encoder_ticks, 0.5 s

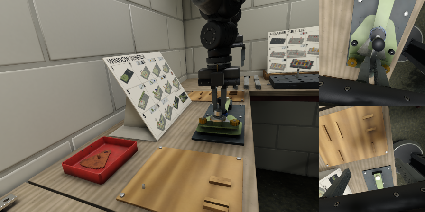R joints 122 42 -125 114 -69 17 -124, 484 -323 1033, 0 0 -100, -98 -20 0, 100. L joints 103 3 -110 114 -68 4 122, 411 33 942, 0 0 -100, -98 -22 0, 11. Torso joints 755. Base. Camera 236 549 1126, 59 -75 -29, -80 -59 -11
3439,2528,625,3342,1259,2237,633,100,3215,2080,801,3341,1276,2097,3438,11,755,0,0,2048

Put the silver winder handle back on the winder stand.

3439,2528,625,3342,1259,2237,633,100,3210,2080,798,3339,1277,2091,3436,0,755,0,0,2048
